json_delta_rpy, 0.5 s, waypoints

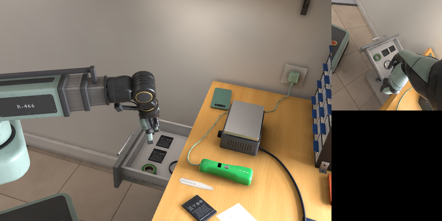R 516 -154 290, 4 -39 -92, 38 86 -34, 18, tips 17 24 106, 17 71 107, 6 43 75, -10 40 66. Camera 149 -921 1017, 39 72 -58, 89 -45 5

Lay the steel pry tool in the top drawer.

{"arm": {"position": {"x": 21.0, "y": -125.8, "z": 24.1}, "rotation": {"roll": 16.5, "pitch": 3.6, "yaw": -14.9}, "thumb": {"thumb_x": 0.1, "thumb_y": 0.2, "thumb_z": 0.0}, "index": {"index_x": 0.0, "index_y": 0.1, "index_z": 0.0}, "middle": {"middle_x": 0.0, "middle_y": -0.1, "middle_z": 0.0}, "ring": {"ring_x": 0.0, "ring_y": 0.0, "ring_z": -0.1}}}
